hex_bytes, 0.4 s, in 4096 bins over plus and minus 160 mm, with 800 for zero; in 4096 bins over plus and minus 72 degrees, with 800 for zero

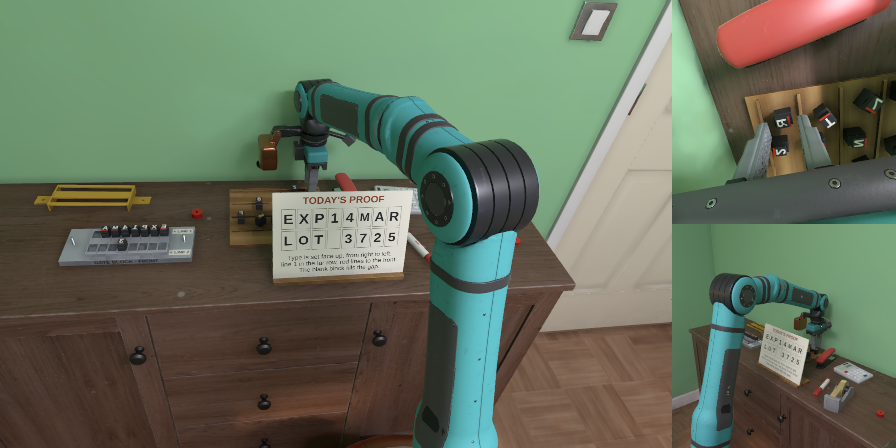R 2 692 970, 0 100 0, 24 0 -97, 31. Camera 745, 6 64 76, 100 -9 0

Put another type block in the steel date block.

8017FC8CB800800800B88
